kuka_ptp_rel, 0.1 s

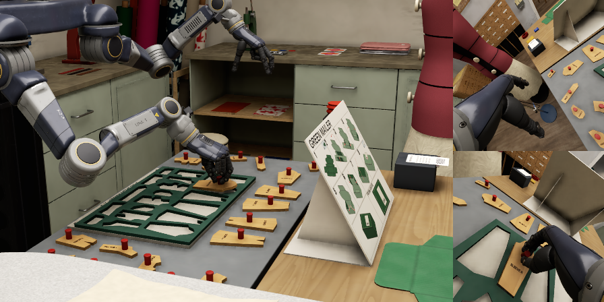R joints 2 46 -73 86 8 -74 70, 498 109 50, 9 16 -98, 99 12 11, 7, tips 16 34 125, 24 56 126, 6 56 126, -10 41 62, -21 40 56. L joints 80 76 -47 85 72 -93 -7, 458 502 289, 0 0 -100, -100 0 0, 96, tips 15 12 123, 23 -106 124, 6 -106 125, -10 -40 66, -21 -39 60. Torso joints 549. Base. Camera 1099 -1389 612, -35 89 -29, 93 36 -1

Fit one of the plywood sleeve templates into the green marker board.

R: PTP_REL {A1 -0.98, A2 0.68, A3 0.37, A4 -0.99, A5 1.03, A6 -1.06, A7 -0.57}
R: GRIP(0.0)
